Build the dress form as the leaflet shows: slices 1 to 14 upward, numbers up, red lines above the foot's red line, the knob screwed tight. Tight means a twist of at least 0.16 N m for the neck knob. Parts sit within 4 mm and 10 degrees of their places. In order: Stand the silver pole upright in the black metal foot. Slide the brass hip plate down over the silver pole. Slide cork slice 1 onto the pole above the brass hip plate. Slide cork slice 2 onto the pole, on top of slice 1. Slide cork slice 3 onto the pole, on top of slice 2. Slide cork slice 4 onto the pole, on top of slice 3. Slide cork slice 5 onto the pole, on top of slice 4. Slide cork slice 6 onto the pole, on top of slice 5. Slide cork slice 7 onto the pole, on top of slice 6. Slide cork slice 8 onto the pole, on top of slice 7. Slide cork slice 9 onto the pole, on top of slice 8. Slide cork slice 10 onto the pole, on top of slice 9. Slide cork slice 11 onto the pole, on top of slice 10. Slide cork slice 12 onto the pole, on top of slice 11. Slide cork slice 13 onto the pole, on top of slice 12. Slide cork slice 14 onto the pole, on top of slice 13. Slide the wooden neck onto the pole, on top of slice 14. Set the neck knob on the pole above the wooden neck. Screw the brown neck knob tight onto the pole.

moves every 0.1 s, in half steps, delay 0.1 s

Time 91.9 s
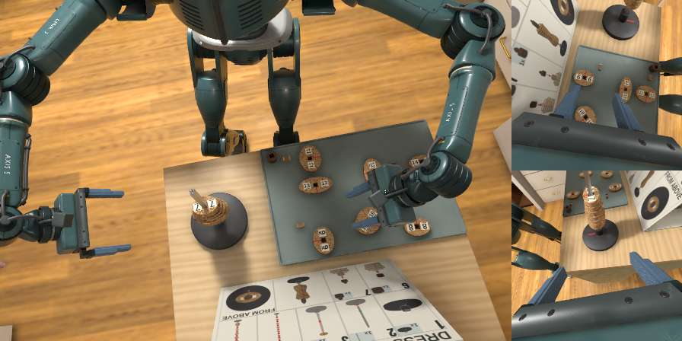C570 R414681289568571518525500403110e367642354 L539688293445583492486501599056e591644370

L622554492500506498500
L616556492
L602556491500504500500
L584556493500504498500
L554548494
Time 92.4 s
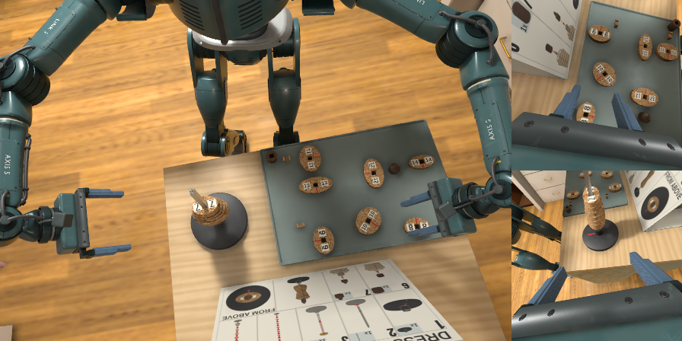C570 R414681289568571518525500403110e367642354 L571702291444583494490501599056e589649368

L528538497
L512520498
hold
L500500498500500500500
hold
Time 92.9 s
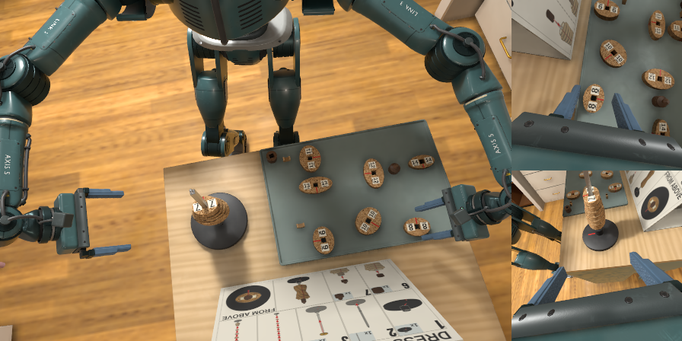C570 R414681289568571518525500403110e367642354 L579710290445583494491501600056e585652364

hold
L500522500
L500544500
L498552500
L498544500
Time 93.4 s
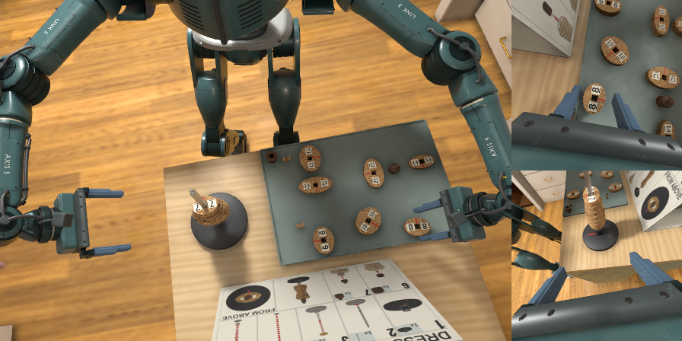C570 R414681289568571518525500403110e367642354 L579715290445583494491501600056e584654362

L500526500
hold
hold
L500500500500500500483
hold
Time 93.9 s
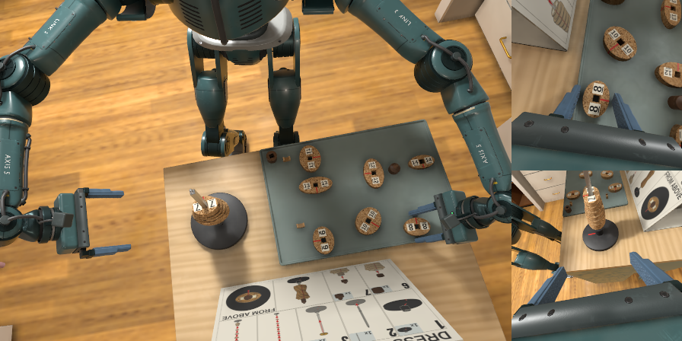C570 R414681289568571518525500403110e367642354 L579721290445583494491501600055e581657361

hold
hold
L500496500
L498480500500500500493
L494458500500500500504
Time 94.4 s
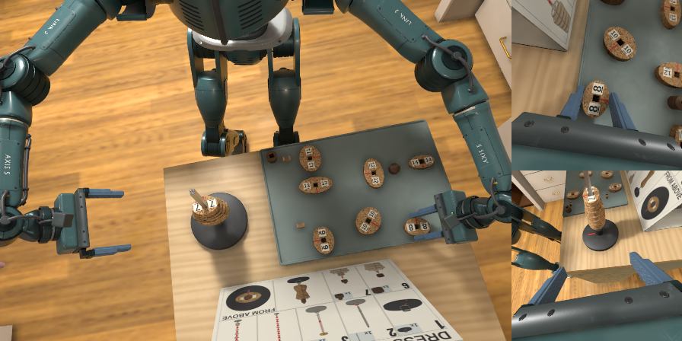C570 R414681289568571518525500403110e367642354 L579720290445583494491501600044e582657361

L484432501
L468414501
L450402502500498500500e531454531
L432398504e525452525
L418400505500498500500e517462519
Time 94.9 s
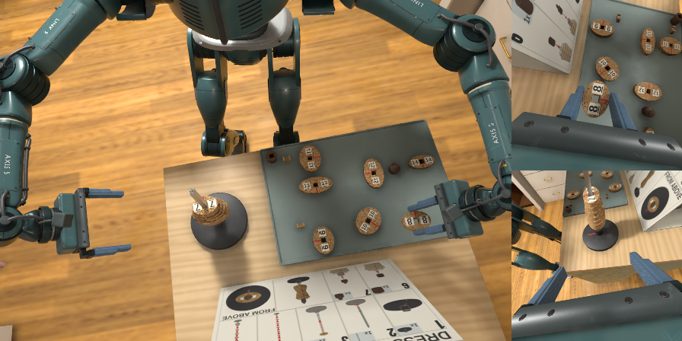C570 R414681289568571518525500403110e367642354 L570699291445584493490501599044e589648367

L410408503500496500500
L406414503500496502500
L400418505502496502500
L396424505
L394428505500496500500
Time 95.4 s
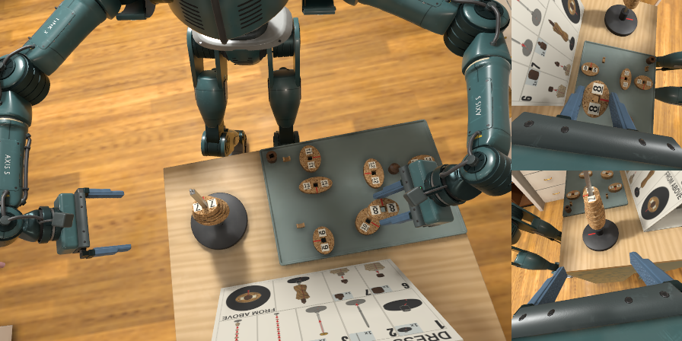C570 R414681289568571518525500403110e367642354 L545675292445583492487501599044e591640369

L390432504
L388436504500496502500e471468465
L386440504500496502500e465470461
L384444504500496502500e459472459
L382450504500496502500
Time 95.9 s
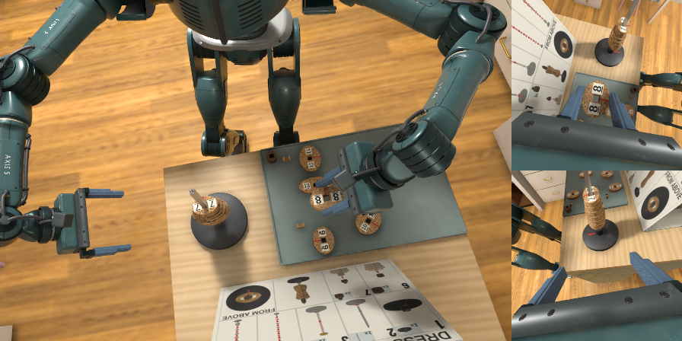C570 R414681289568571518525500403110e367642354 L515657294445583491484501599044e584633361

L380454504500496500500
L378458504500496500500
L378464504500496500500
L378472506500496502500
L378480506498496502500
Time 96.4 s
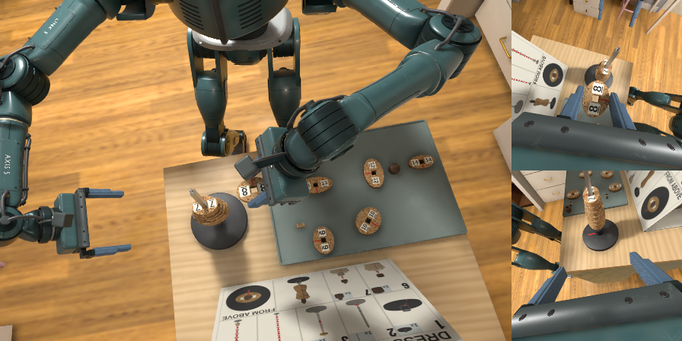C570 R414681289568571518525500403110e367642354 L482646295446583490480500598044e567625348

L390492504e427474472
L406502503500498500500
L434508502
L456510501
L480508499
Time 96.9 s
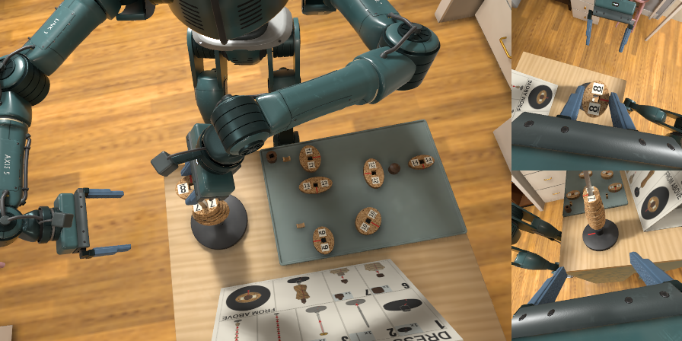C570 R414681289568571518525500403110e367642354 L457645297446583488479500598044e549620341

hold
hold
hold
hold
hold
L500518502
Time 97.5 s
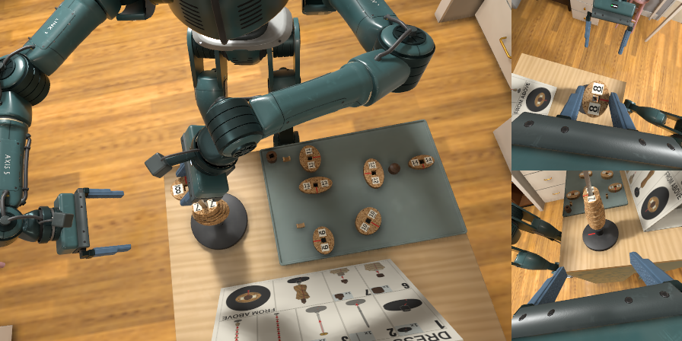C570 R414681289568571518525500403110e367642354 L455646296445583488479500598044e547620340

L500536502
L500550500
L500558500
L500574500
L500586500
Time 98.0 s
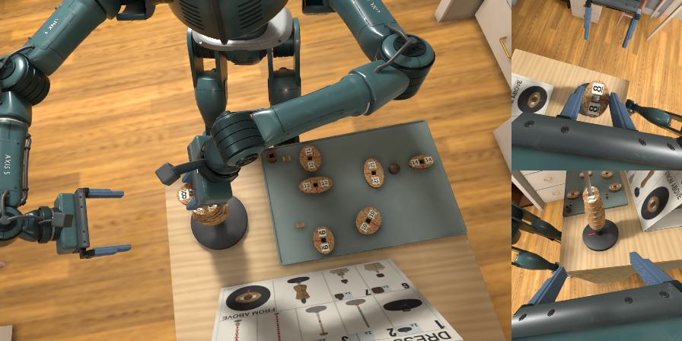C570 R414681289568571518525500403110e367642354 L455658297445583488478500598044e548625339

L500584500
L500574500
L500554500
L500534500
L500516500
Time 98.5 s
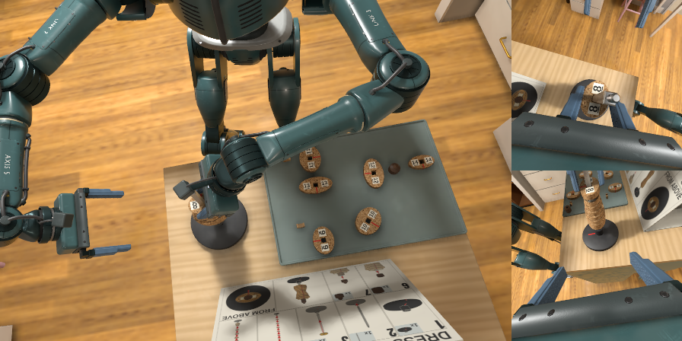C570 R414681289568571518525500403110e367642354 L455677296445583488478499598044e550635339

hold
L500500500
hold
L500500500500500500519
hold
hold
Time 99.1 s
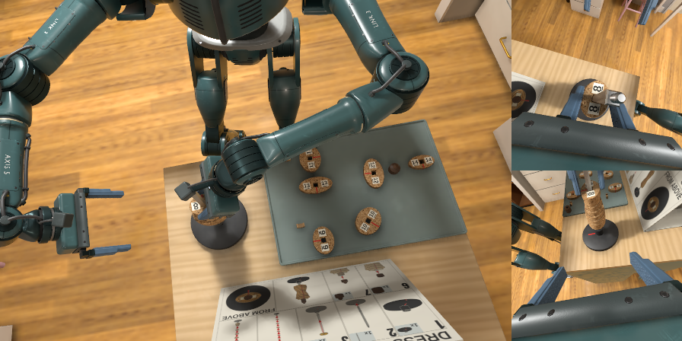C570 R414681289568571518525500403110e367642354 L455678296446583488478500598048e550636339

hold
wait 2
L502498500
L514486502
L530472503500498500500
L556468498500488500500
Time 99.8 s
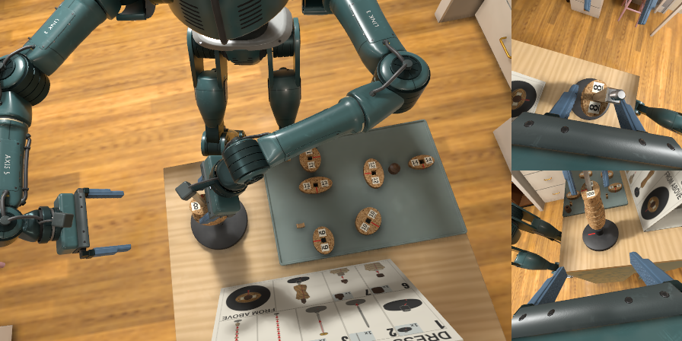C570 R414681289568571518525500403110e367642354 L456677297446583488478500598063e551636339

L582476495500474500500
L605498485500452500500e581482543
L619520478500434500500
L621540474500424500500
L617556472500420500500
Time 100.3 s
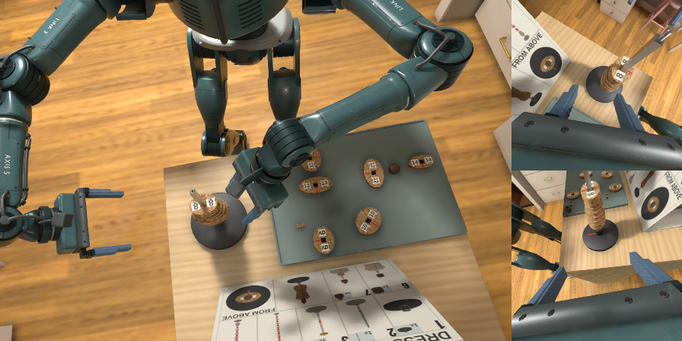C570 R414681289568571518525500403110e367642354 L479674294453583471447500585063e569632348

L613566472502418500500
L607574471502420500500
L601580471500420500500
L595584471500422500500e502528500
Re500500502 L579580477500434500500e492526492
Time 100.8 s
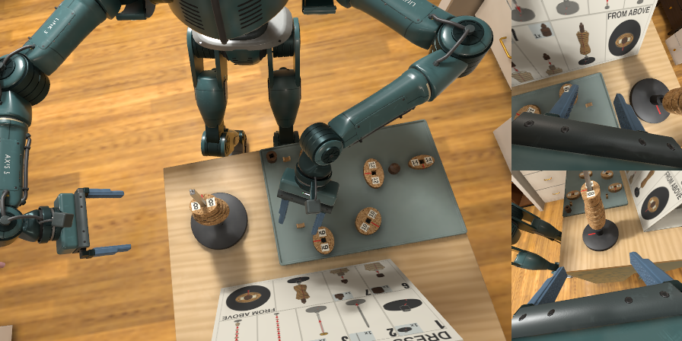C570 R414681289568571518525500403110e367642354 L509692286484584447403499526063e580637356

L559572482500448498500
L534558489500470498500
L518540495500488500500
L508520498
hold
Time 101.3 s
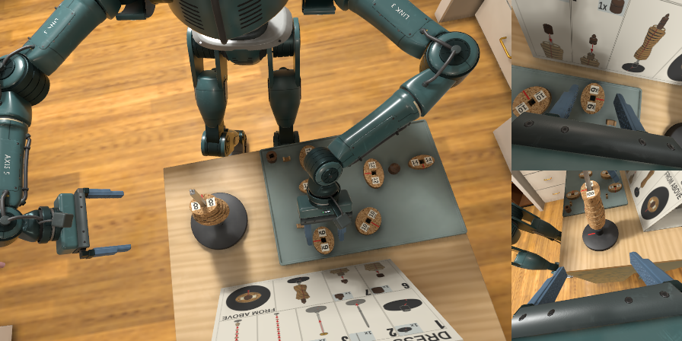C570 R414681289568571518525500403110e367642354 L523710282506584446401499487063e578644354

hold
hold
L498522500
L498542500
L500550500
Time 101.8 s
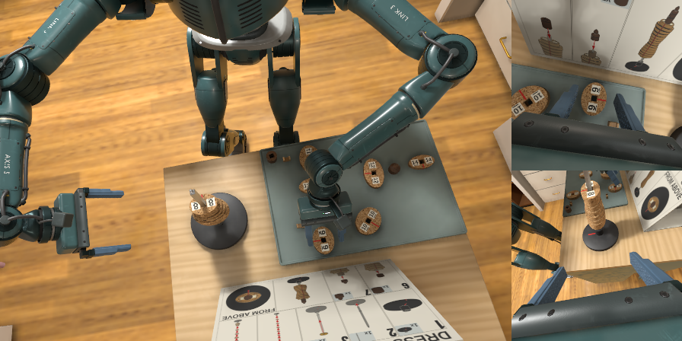C570 R414681289568571518525500403110e367642354 L523714282506584446401499487063e577645354

L500542500
L500526500
hold
hold
hold
L500500502500500500483
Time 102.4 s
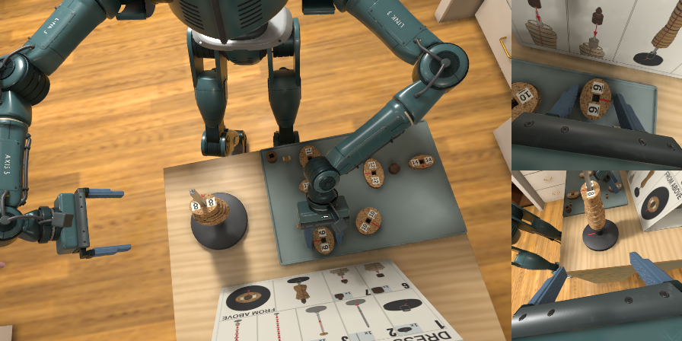C570 R414681289568571518525500403110e367642354 L523721281506584446401499487063e576650354

hold
L500500500
hold
hold
L500500500500500500493
L500488500500500500504
